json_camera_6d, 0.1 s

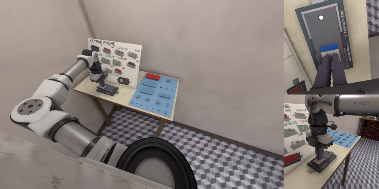R -289 -70 697, -1 64 77, -34 72 -60, 6. Camera 530, 0 -64 -77
{"arm": {"position": [-0.289, -0.070, 0.697], "rotation": [0.939, 0.267, -0.216, -0.343, 0.719, -0.605], "gripper": 0.006}}

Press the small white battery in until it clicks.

{"arm": {"position": [-0.288, -0.070, 0.697], "rotation": [0.940, 0.266, -0.216, -0.342, 0.719, -0.605], "gripper": 0.000}}
